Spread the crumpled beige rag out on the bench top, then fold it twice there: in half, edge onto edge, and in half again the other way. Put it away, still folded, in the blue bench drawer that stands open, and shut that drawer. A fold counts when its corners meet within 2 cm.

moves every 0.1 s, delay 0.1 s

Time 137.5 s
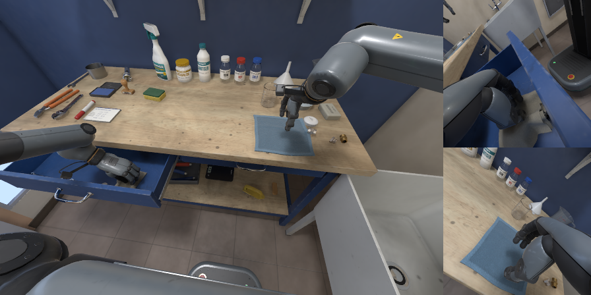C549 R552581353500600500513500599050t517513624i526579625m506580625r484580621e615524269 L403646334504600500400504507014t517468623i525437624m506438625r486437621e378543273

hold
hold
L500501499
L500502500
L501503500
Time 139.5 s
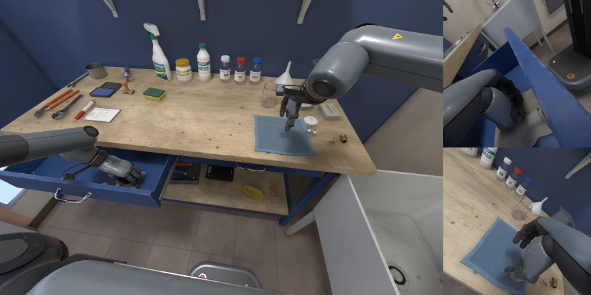C549 R552581353500600500513500599050t517513624i526579625m506580625r484580621e615524269 L403649334503600500400503507015t517469623i525437624m506438625r486437621e378544274

L507501507
L507501507t500500501
L507501506i500499500r500501500
L506501505t500496499i500501500m500502500r500505500
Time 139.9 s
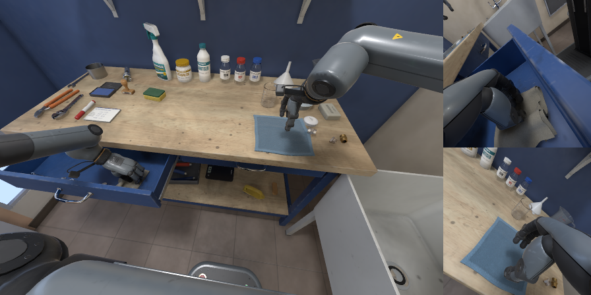C549 R552581353500600500513500599050t517513624i526579625m506580625r484580621e615524269 L406649336504600500400503506015t517469623i525437624m506438625r486437621e379545276

L505502505t500492497i500504499m500503499r501506500
L503502503t500494498i500503499
Lt500498500i500501500
Lt500501501
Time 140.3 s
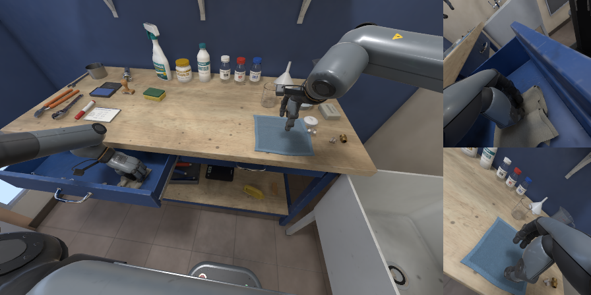C549 R552581353500600500513500599050t517513624i526579625m506580625r484580621e615524269 L408649338504600500400504506007t517463622i525440624m506440624r487443621e379546277

hold
Lt500502500r500501500
hold
L502501500m500500501
L504501501t500502501
L505501501
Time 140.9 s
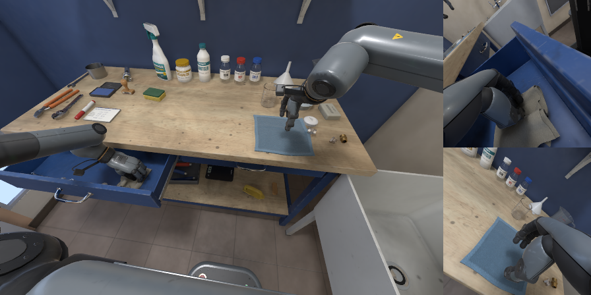C549 R552581353500600500513500599050t517513624i526579625m506580625r484580621e615524269 L408649338504600500400504506008t517465622i525440624m506441624r487444621e379546277

L506501501
L505501501
L505502501r500501500
hold
